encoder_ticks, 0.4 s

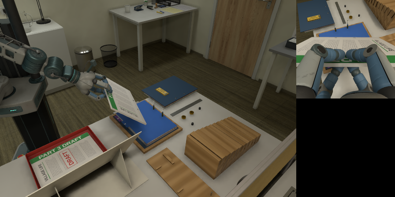R joints -8 -67 23 104 -21 5 119, 262 595 1017, -16 76 -63, 78 -30 -55, 9, tips 0 -14 155, 14 0 155, 0 14 155, -13 0 155. Torso joints 585. Base. Camera 1131 668 1597, -80 11 -59, 14 99 -1
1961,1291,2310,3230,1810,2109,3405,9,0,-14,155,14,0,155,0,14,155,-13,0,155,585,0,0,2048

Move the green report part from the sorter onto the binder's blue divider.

2018,1378,2570,3121,1527,1921,3167,0,0,13,135,-29,-6,116,2,-23,124,27,-6,119,585,0,0,2048
